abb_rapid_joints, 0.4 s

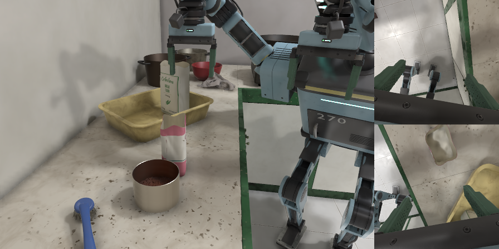R joints 17 139 39 80 133 -98 -3, 551 -365 264, 0 1 -100, 41 -91 -1, 96. L joints 164 -1 -79 70 116 -109 78, 495 -56 258, 0 0 -100, 0 -100 0, 110. Torso joints 127. Camera 1136 47 439, -73 -53 -42, -59 81 0
T_ROB_R: MoveAbsJ [17.5,139.3,39.0,80.3,132.7,-98.0,-2.6], vmax, fine, tool0;
T_ROB_R: g_MoveTo 96.0;
T_ROB_L: MoveAbsJ [164.0,-0.7,-79.0,69.9,116.2,-108.9,78.1], vmax, fine, tool0;
T_ROB_L: g_MoveTo 110.0;
Set_torso [126.6];

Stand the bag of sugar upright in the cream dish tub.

T_ROB_R: MoveAbsJ [0.4,143.8,47.7,65.6,126.9,-96.4,-15.5], vmax, fine, tool0;
